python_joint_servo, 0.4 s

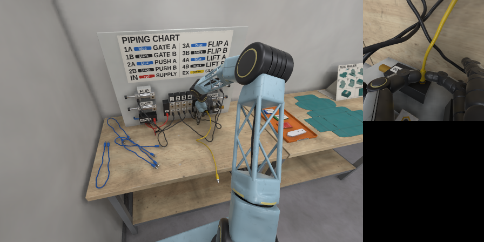R joints 30 41 28 94 -59 46 -62, 821 -247 77, 22 -40 -89, 0 91 -41, 6, tips 0 -16 159, 30 94 177, 0 12 161, -30 95 176. Torso joints 468. Base. Head -16 40. Camera 19 180 749, 74 -21 -64, -28 -96 0
arm.servo_j([0.530, 0.715, 0.487, 1.633, -1.026, 0.806, -1.089])
arm.gripper.move(0.006)
arm.move_thumb(0.000, -0.016, 0.159)
arm.move_index(0.030, 0.094, 0.177)
arm.move_middle(0.000, 0.012, 0.161)
arm.move_ring(-0.030, 0.095, 0.176)
torso.move(0.468)
base.move(0.000, 0.000, 0.000)
head.move(-0.281, 0.698)

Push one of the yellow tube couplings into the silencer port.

arm.servo_j([0.532, 0.684, 0.464, 1.697, -1.071, 0.724, -1.015])
arm.gripper.move(0.000)
arm.move_thumb(0.000, -0.014, 0.157)
arm.move_index(0.030, 0.118, 0.162)
arm.move_middle(0.000, 0.011, 0.159)
arm.move_ring(-0.030, 0.115, 0.164)
